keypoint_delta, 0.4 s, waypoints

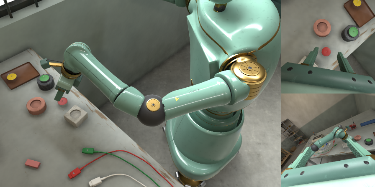R -24 459 828, -39 24 -89, -83 33 45, 110. L -258 770 634, -43 90 5, 12 0 99, 58. Camera 846, 4 77 63, 100 -5 0

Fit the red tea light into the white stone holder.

R500500500 L497551498499500501499500501
